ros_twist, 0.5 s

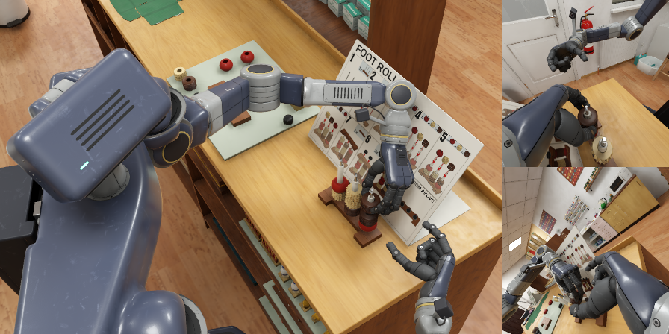R 533 29 1022, -36 93 0, 93 36 0, 50, tips 15 3 124, 15 91 125, 6 44 75, -10 40 66, -21 39 60. L 497 166 972, -49 -12 -87, -25 97 1, 35, tips 15 -23 124, 23 -74 125, 6 -74 125, -10 -43 56, -22 -41 51. Base. Camera 231 -490 1972, 1 63 -78, 99 -14 -10

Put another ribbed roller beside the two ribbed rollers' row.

right_twist: {linear: {x: 0.000, y: 0.000, z: 0.000}, angular: {x: 0.00, y: 0.00, z: 0.00}}
right_gripper: {position: 0.050}
right_thumb: {thumb_x: 0.000, thumb_y: 0.000, thumb_z: 0.000}
right_index: {index_x: 0.000, index_y: 0.000, index_z: 0.000}
right_middle: {middle_x: 0.000, middle_y: 0.000, middle_z: 0.000}
right_ring: {ring_x: 0.000, ring_y: 0.000, ring_z: 0.000}
right_little: {little_x: 0.000, little_y: 0.000, little_z: 0.000}
left_twist: {linear: {x: 0.000, y: 0.000, z: -0.037}, angular: {x: 0.00, y: 0.00, z: 0.00}}
left_gripper: {position: 0.042}
left_thumb: {thumb_x: -0.002, thumb_y: 0.035, thumb_z: 0.008}
left_index: {index_x: 0.002, index_y: -0.022, index_z: 0.004}
left_middle: {middle_x: 0.000, middle_y: -0.019, middle_z: 0.004}
left_ring: {ring_x: 0.000, ring_y: 0.000, ring_z: 0.000}
left_little: {little_x: 0.000, little_y: 0.000, little_z: 0.000}
cmd_vel: {linear: {x: 0.000, y: 0.000}, angular: {z: 0.000}}
